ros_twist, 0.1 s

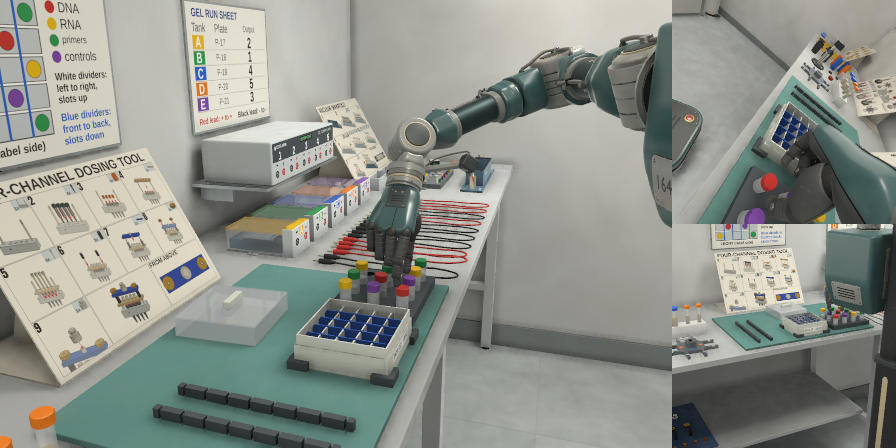R 372 -286 95, 1 0 -100, 29 96 0, 27, tips 14 18 125, 15 76 126, 7 44 74, -10 40 66, -21 39 59. Camera 420 603 439, 6 -96 -28, -100 -6 -2

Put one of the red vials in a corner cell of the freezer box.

twist: {linear: {x: -0.001, y: 0.003, z: -0.050}, angular: {x: 0.00, y: 0.00, z: 0.00}}
gripper: {position: 0.018}
thumb: {thumb_x: 0.000, thumb_y: 0.000, thumb_z: 0.000}
index: {index_x: 0.000, index_y: 0.000, index_z: 0.000}
middle: {middle_x: 0.000, middle_y: 0.000, middle_z: 0.000}
ring: {ring_x: 0.000, ring_y: 0.000, ring_z: 0.000}
little: {little_x: 0.000, little_y: 0.000, little_z: 0.000}
